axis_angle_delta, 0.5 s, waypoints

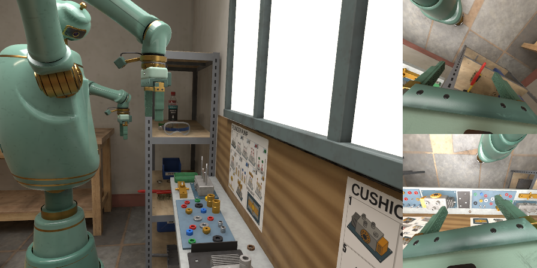R 276 -402 414, 0 0 -100, 0 100 0, 110. L 293 399 222, 1 -1 -100, -3 100 -1, 110. Base. Camera 111 -1117 480, 39 91 -16, 92 -39 3

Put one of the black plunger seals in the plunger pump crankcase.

right position: 0.1 0.1 0.0
left position: 0.1 0.1 0.0; rotation: -0.77 0.63 0.02 0.1
base: -2.7 -8.5 -0.3
